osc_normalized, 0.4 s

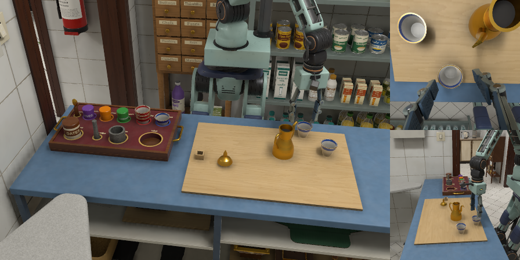R 421 286 97, 0 -1 -100, 28 -96 1, 72. Base. Camera 1681 76 904, -81 -11 -58, -14 99 0

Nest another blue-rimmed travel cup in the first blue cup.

[-0.004, 0.053, -0.058, -0.001, 0.001, 0.007, -0.04, 0.000, 0.000, 0.000]
